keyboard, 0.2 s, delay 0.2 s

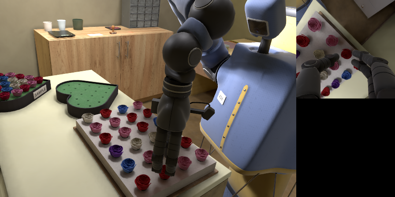R 74 381 445, 0 100 -2, -24 -2 -97, 36, tips 0 -30 176, 15 28 178, -15 28 178. Base. Camera 1256, 3 44 90, 100 -8 0

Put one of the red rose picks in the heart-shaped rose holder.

> f7 w1
